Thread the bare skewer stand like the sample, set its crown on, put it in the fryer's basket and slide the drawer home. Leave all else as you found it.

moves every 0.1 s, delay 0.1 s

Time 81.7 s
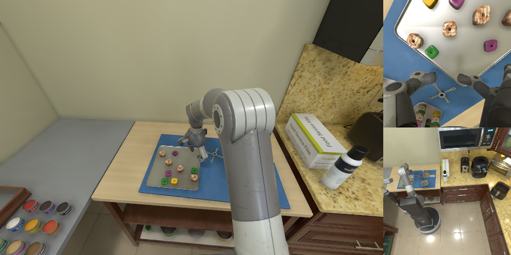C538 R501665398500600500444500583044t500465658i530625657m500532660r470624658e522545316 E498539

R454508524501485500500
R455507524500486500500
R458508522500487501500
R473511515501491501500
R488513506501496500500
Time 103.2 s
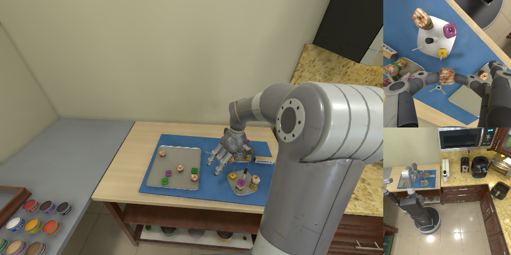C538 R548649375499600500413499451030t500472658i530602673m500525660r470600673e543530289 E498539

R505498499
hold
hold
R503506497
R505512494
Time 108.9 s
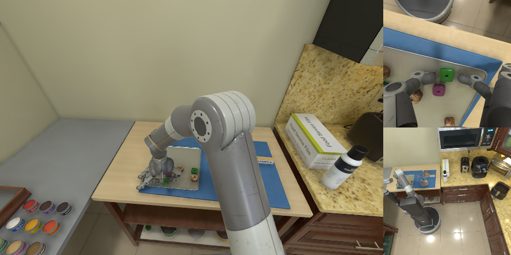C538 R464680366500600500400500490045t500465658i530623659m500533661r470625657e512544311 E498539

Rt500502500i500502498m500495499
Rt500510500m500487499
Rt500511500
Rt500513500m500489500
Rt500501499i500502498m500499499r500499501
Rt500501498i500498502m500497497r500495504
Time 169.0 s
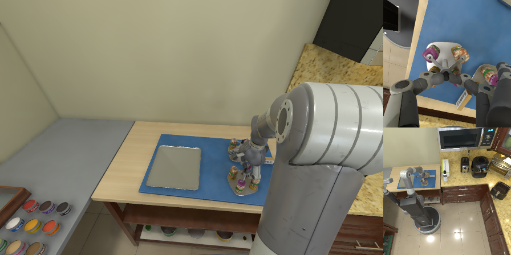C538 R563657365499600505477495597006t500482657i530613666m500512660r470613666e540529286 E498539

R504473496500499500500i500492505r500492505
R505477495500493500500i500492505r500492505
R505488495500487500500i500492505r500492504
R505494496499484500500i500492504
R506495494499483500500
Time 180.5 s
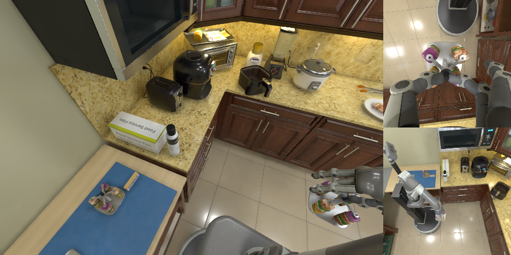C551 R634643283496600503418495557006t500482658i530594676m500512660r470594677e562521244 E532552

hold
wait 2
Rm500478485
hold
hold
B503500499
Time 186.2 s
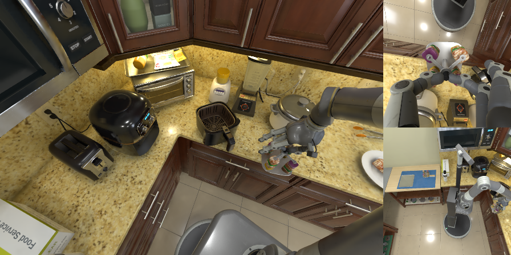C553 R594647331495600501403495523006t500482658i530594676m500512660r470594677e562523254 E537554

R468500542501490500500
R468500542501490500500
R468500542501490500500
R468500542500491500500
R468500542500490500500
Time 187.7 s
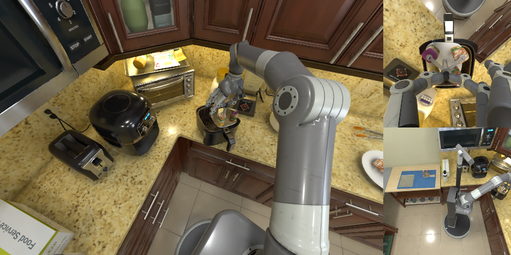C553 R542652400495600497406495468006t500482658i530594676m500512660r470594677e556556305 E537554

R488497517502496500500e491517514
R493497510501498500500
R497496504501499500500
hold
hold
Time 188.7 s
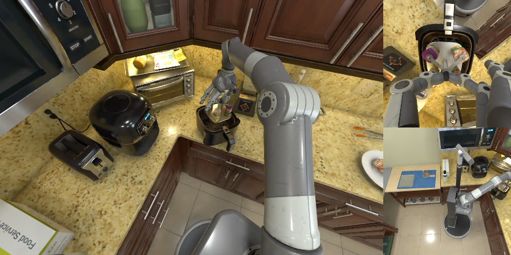C553 R537653408495600498408495462006t500482658i530594676m500512660r470594677e552565312 E537554

hold
hold
R500497499
hold
Rt500513493i500495501m500478484r500498500
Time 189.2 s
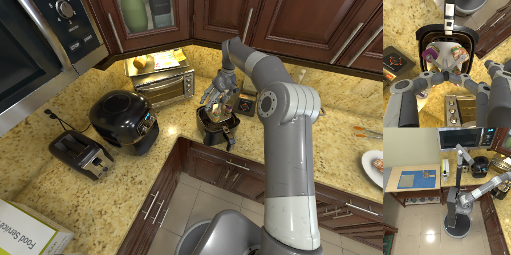C553 R537652408495600498408495462006t500482658i530594676m500512660r470594677e552565312 E537554

hold
Ri500495501r500497500
Ri500496501r500496501
Rr500495501
Rr500496501
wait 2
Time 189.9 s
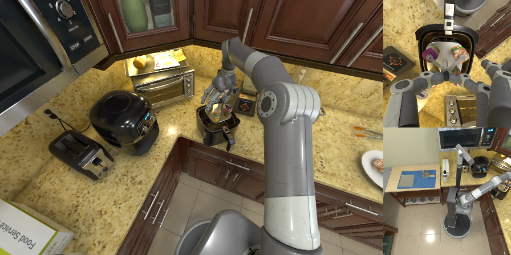C553 R537653408495600498408495462006t500482658i530587678m500512660r470587678e552565312 E537554

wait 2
R500500499
R501506499
R501515499
R501523500
R500528499
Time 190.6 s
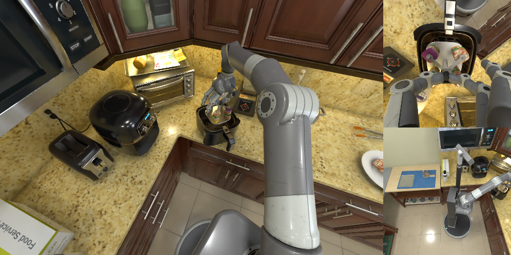C553 R537658408495600498408495462006t500482658i530587678m500512660r470587678e552566313 E537554

R500529499
R500529499
R500529499
R500528499
R500524500
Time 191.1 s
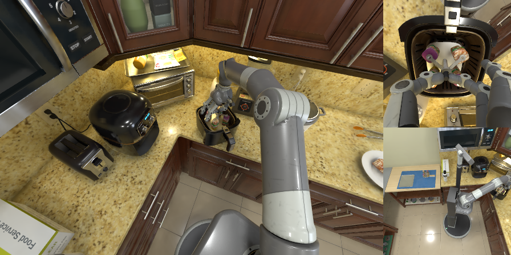C553 R537678408496600498408495462006t500482658i530587678m500512660r470587678e553574317 E537554

R501517499
R501510499
R500506499
R500503499
R500500499
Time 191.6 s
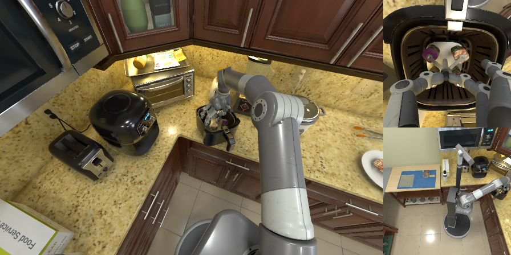C553 R537686408495600498407495462006t500482658i530587678m500512660r470587678e554578319 E537554

hold
hold
Rt500483505m500509503
Rt500478509m500511505
Rt500478509
R500503499t500479508m500505504
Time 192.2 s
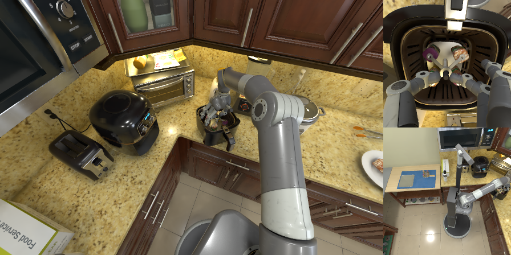C553 R537685408495600499407495462026t500469664i530587678m500518663r470587678e554578319 E537554

R500504500t500492504m500497502
Rt500498502m500494502
hold
Rt500501501m500497502
Rt500493504m500499503
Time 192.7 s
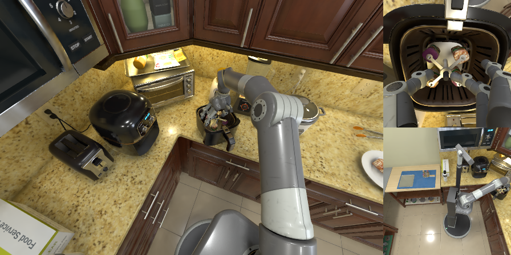C553 R537686408496600498408495462036t500457671i530587678m500516667r470587678e554578319 E537554

Rm500501503
Rt500492504m500501503
Rt500495502m500502503
Rm500502503
Rm500502503
Rm500503503
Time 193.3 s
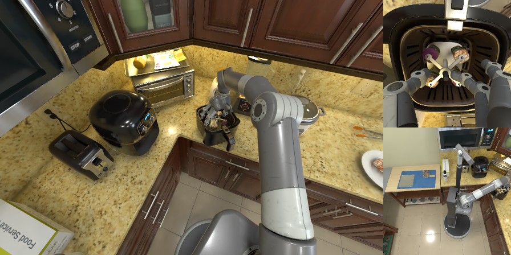C553 R537686408496600498408495462048t500448675i530587678m500519673r470587678e554578319 E537554

R500500500m500504503
Rm500505503
Rm500505503
Rm500504502
hold
R500496500
R500491500
R500482500
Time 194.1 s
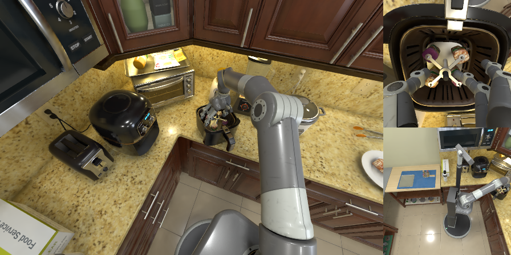C553 R537686408496600498408495462055t500448675i530587678m500526678r470587678e554578319 E537554

R500472499
R500470499
R500477499
R501488500
hold
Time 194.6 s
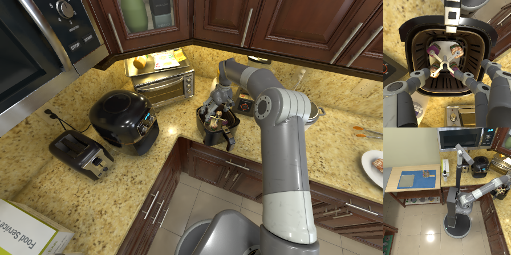C553 R537673408495600499408495462055t500448676i530587678m500526678r470587678e553572317 E537554

R500499500
hold
hold
Rt500509500i500495501m500510500r500495501
Ri500486504r500486504
Ri500486504m500510500r500486504
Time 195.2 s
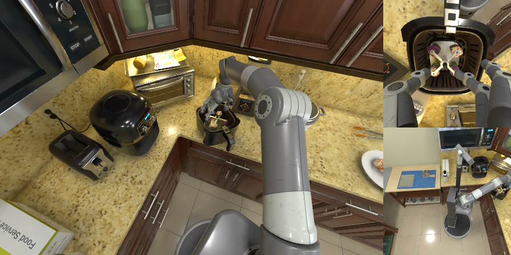C553 R537672408496600498408495462056t500451676i530584678m500530678r470585678e553572316 E537554

Ri500486503m500508500r500486503
Ri500485503r500485503
Ri500485502r500486502
Rt500501500i500485502r500488501
Ri500485501r500492500
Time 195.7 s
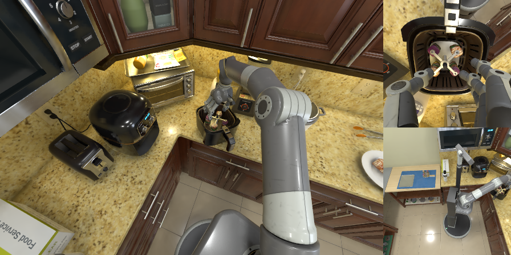C553 R537672408496600498408495462060t500456676i530562683m500540678r470563683e553572316 E537554

Ri500485500r500494500
Ri500485500r500494499
Ri500486499r500495499
Ri500486499r500496499
R501499499i500486498r500496499
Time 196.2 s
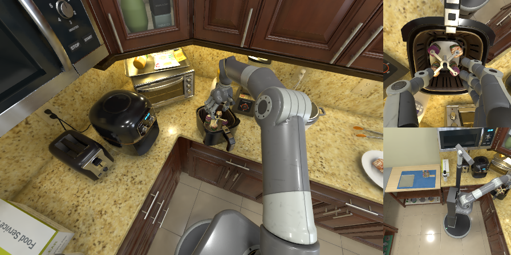C553 R537672408496600498408495462060t500457676i530540684m500540678r470553682e553572316 E537554

R503498494502500501500i500486498r500496499
R505497487504500502500i500486497r500496499
R508496478507500503500i500486497r500496499
R511495471510500503500i500486496r500496498
R512495467511501503500i500487496r500496498
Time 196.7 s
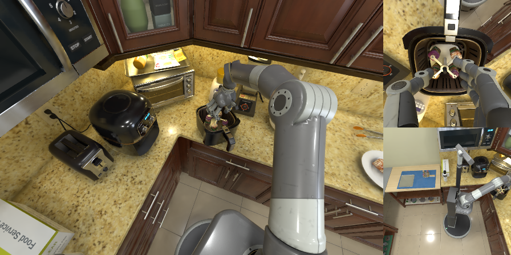C553 R540671400492599509408496462060t500457676i530518680m500540678r470546681e560557306 E537554

R513496463512501504500i500487495r500496498
R513499461512500504500i500487495r500496498
R515502458513500505500i500487494
R516505456514500505500i500488494
R516508457514500505500i500488493
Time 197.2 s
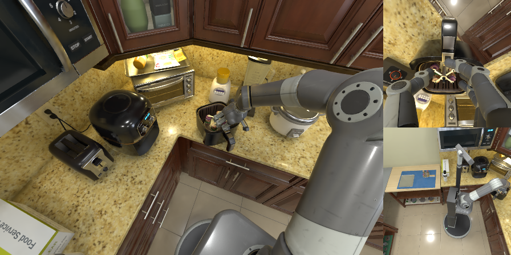C553 R547670381486594531407498463060t500457676i530501673m500540678r470541678e568541289 E537554

R514509461513500504500i500488493
R511508471510500503500i500489492
R506505482506500502500i500489492
R503503491i500491493
R501502497500499501500i500494494
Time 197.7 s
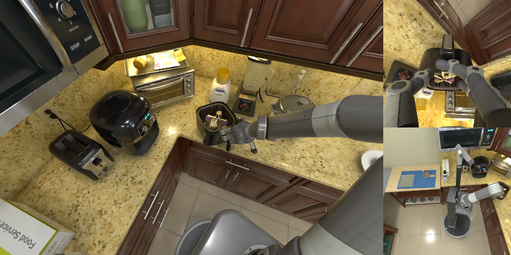C553 R553674365481586548407500463060t500457676i530483661m500540678r470541678e581536274 E537554

R500501500i500496495
R500500501500500500500i500498496
Ri500498496
Ri500498496
Ri500498496
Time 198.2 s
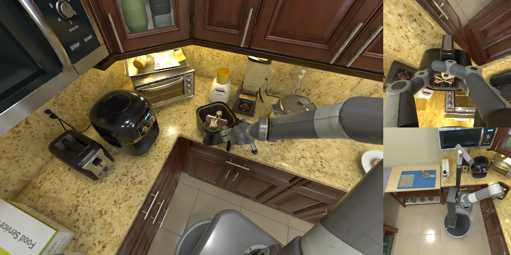C553 R553674365481586548407500462060t500457676i530478655m500540678r470541678e582536274 E537554

R500504500i500498496
R500509500i500498496
R500517500i500499496
R501525500i500499496
R500530501i500499496
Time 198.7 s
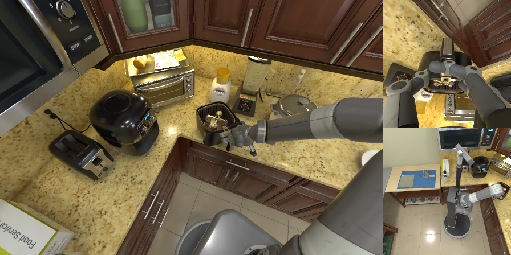C553 R553680365481586548407500462060t500457676i530476648m500540678r470541678e582538277 E537554

R500532501i500499496
R500531501i500499496e508521522
R500529501i500499496e508521520
R500528501i500499496e504520520
R498527502i500500496e502520519
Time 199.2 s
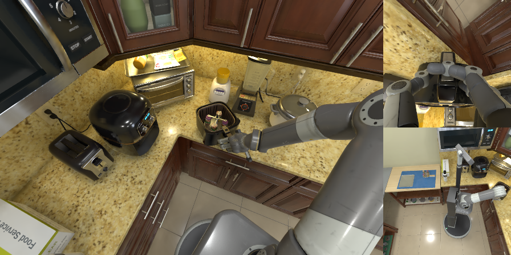C553 R552698366480586548407500462060t500457676i530474642m500540678r470541678e586551291 E537554

R499522503i500500496e502517516
R499517503i500501497e501514512
R499513503i500501497e500510509
R499510502i500501497e500508507
R499505501i500501497e500504504
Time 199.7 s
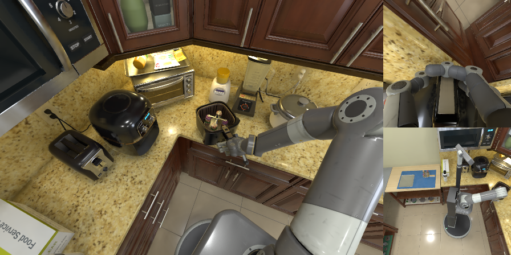C553 R552707367481586548407500462060t500457676i530474634m500540678r470541678e587558297 E537554

Ri500501497e499501502
Ri500501496
Ri500500496
Ri500499495r500492500
Ri500499495r500494502
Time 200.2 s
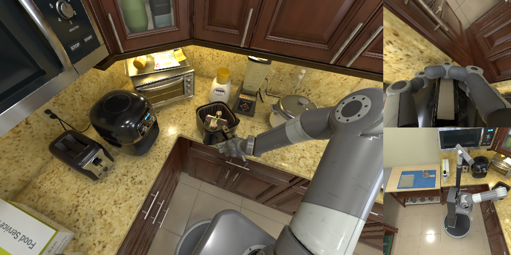C553 R552708367481586548407500462060t500457676i530474629m500540678r470541678e587559298 E537554

Ri500500495r500487497
Ri500500496r500487497
Ri500501496r500487497
Ri500501496r500487496
Ri500501496r500487496
